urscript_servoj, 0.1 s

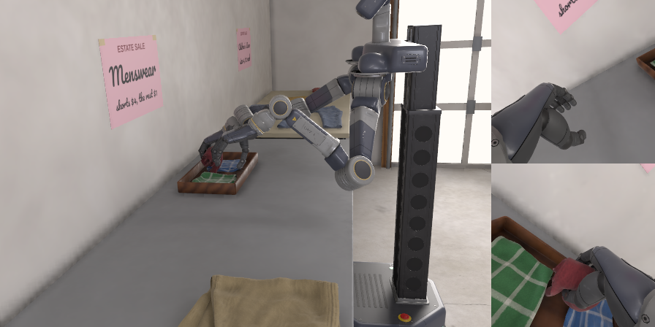R joints -1 63 -62 53 14 -63 57, 694 6 832, 18 -1 -98, 98 -6 18, 32, tips 15 24 124, 20 70 125, 4 72 125, -12 67 122, -28 68 109. L joints 70 46 -45 103 38 -79 5, 522 422 953, 26 4 -97, -95 -16 -26, 51, tips 15 -14 124, 21 -80 126, 4 -79 125, -13 -80 122, -27 -82 110. Torso joints 513. Base. Camera 228 1703 1357, 18 -94 -30, -98 -17 -5
servoj([-0.0094, 1.0972, -1.0853, 0.9187, 0.2424, -1.1051, 0.9950]) # right
rq_move(169) # right
set_thumb([0.015, 0.024, 0.124]) # right
set_index([0.020, 0.070, 0.125]) # right
set_middle([0.004, 0.072, 0.125]) # right
set_ring([-0.012, 0.067, 0.122]) # right
set_little([-0.028, 0.068, 0.109]) # right
servoj([1.2168, 0.8095, -0.7882, 1.8062, 0.6675, -1.3811, 0.0807]) # left
rq_move(121) # left
set_thumb([0.015, -0.014, 0.124]) # left
set_index([0.021, -0.080, 0.126]) # left
set_middle([0.004, -0.079, 0.125]) # left
set_ring([-0.013, -0.080, 0.122]) # left
set_little([-0.027, -0.082, 0.110]) # left
set_torso([0.513])
set_base([0.000, 0.000, 0.0000])

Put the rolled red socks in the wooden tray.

servoj([-0.0090, 1.0770, -1.0906, 0.9208, 0.2250, -1.0935, 1.0102]) # right
rq_move(171) # right
set_thumb([0.015, 0.025, 0.124]) # right
set_middle([0.004, 0.073, 0.125]) # right
set_ring([-0.012, 0.066, 0.122]) # right
set_middle([0.004, -0.080, 0.125]) # left
